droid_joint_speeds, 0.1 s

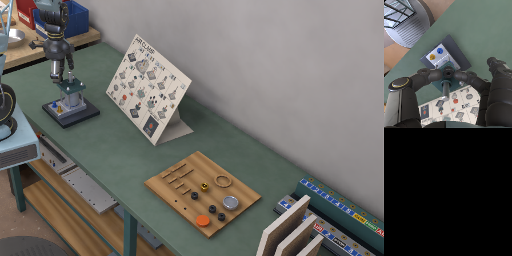R joints -32 16 12 133 -4 31 -12, 391 337 165, -1 0 -100, 51 86 0, 24, tips 0 -25 158, 30 97 175, 0 23 161, -30 97 175. Torso joints 566. Camera -99 -1224 1187, 48 63 -61, 84 -54 10

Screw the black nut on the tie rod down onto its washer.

[0.37, -0.02, 0.42, 0.05, -0.25, -0.08, -1.52, 0.86, 0.000, 0.000, 0.000, 0.000, 0.024, -0.020, 0.000, 0.000, 0.000, 0.000, 0.025, -0.020, 0.001]
